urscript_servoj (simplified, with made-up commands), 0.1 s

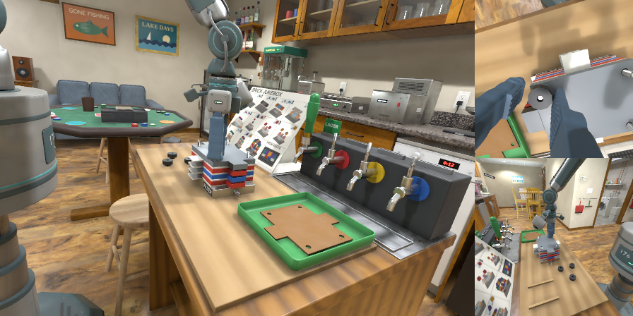R joints 32 45 98 0 37 3, 519 -308 119, 1 0 -100, 58 82 0, 41. Torso joints 258. Camera 228 -828 295, 53 79 -30, 84 -53 10
servoj([0.5630, 0.7843, 1.7078, 0.0039, 0.6398, 0.0484])
rq_move(137)
set_torso([0.258])

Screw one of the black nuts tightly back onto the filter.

servoj([0.5682, 0.7727, 1.7358, 0.0090, 0.6267, -0.4844])
